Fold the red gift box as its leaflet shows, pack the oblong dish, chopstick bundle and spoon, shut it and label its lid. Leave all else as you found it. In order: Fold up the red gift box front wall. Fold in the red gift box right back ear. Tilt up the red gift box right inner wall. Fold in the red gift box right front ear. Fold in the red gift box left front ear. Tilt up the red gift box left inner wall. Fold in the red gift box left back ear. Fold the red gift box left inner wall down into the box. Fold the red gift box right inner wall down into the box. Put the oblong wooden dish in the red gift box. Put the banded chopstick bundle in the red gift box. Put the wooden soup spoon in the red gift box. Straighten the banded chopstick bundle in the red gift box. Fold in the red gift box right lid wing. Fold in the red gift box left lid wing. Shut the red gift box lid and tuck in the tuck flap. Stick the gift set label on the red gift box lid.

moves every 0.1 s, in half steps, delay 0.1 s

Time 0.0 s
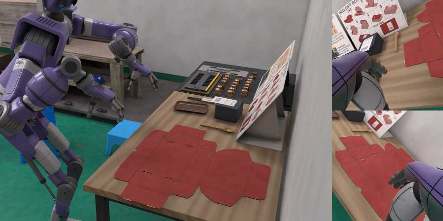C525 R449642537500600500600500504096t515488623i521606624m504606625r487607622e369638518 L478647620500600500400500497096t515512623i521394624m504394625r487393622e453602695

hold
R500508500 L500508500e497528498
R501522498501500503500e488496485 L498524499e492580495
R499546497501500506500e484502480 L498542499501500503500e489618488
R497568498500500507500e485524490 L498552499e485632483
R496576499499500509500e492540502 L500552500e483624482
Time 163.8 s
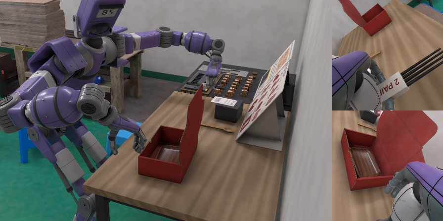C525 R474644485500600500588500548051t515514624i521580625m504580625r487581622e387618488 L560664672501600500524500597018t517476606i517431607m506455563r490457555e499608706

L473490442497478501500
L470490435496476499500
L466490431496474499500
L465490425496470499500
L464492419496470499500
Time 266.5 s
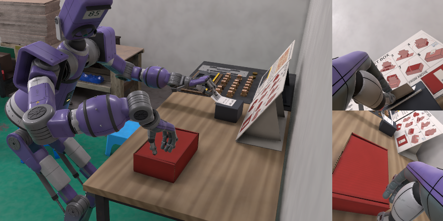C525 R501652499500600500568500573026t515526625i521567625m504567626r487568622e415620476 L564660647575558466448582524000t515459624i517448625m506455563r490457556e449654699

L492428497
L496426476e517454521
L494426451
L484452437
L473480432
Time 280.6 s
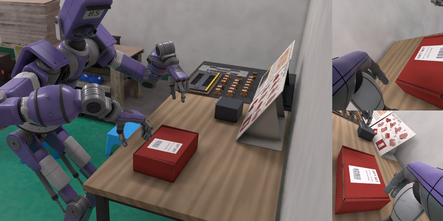C525 R480642497515599509584483552052t515513624i521581625m504580625r487581622e382609473 L518641585511598482448521583034t515487624i515420626m507456574r490460566e483650665

hold
hold
hold
hold
hold
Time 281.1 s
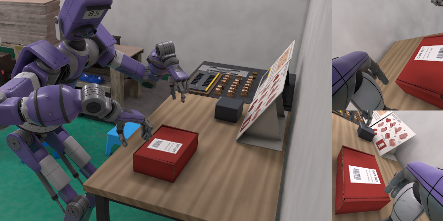C525 R480642497515599509584483552052t515513624i521581625m504580625r487581622e382609473 L518641585511598482448521583034t515487624i515420626m507456574r490460566e483650665

done
